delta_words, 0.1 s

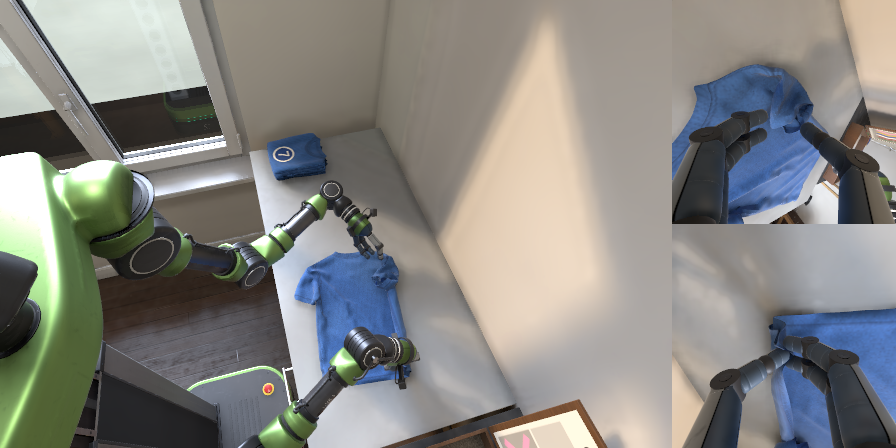R 190 1071 254, 23 97 3, -96 23 -12, 0, tips 0 -3 141, 12 8 144, -12 7 145. L 129 1045 582, 45 77 -46, 54 -64 -54, 36, tips 0 27 146, 12 -26 147, -12 -26 147. Base. Camera 1925, 0 83 56, 100 -1 0

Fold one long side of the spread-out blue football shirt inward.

R right 0t500512494i500489494m500488495 L right 4 down 2 near 1 tipaway 2 tipleft 2 open 1t500501500i500499500m500500500 B500500500
